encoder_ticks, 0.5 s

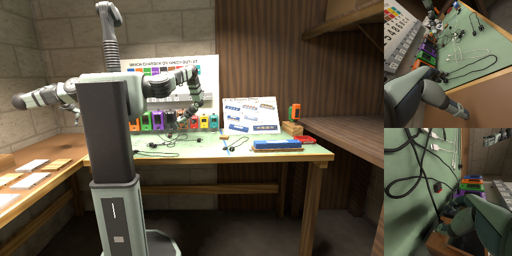R joints 112 28 -9 91 -48 -6 -122, 542 -259 81, 59 0 -81, -1 100 0, 36, tips 13 15 105, 20 63 105, 5 64 105, -8 34 55. L joints 140 103 52 113 79 -24 -137, 334 381 174, 0 -1 -100, -43 90 -1, 81, tips 13 10 103, 18 -89 104, 3 -90 105, -11 -90 102. Torso joints 827. Base. Camera -906 -416 447, 97 5 -25, 4 -100 -5
3319,2365,1944,3084,1501,1984,665,36,13,15,105,20,63,105,5,64,105,-8,34,55,3640,3222,2640,3328,2951,1778,489,81,13,10,103,18,-89,104,3,-90,105,-11,-90,102,827,0,0,2048

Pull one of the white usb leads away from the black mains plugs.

3388,2413,1884,3133,1485,1937,624,33,13,16,104,20,63,105,5,63,105,-8,34,56,3639,3220,2636,3325,2947,1778,487,81,13,10,103,18,-89,104,3,-89,105,-11,-90,102,829,0,0,2048
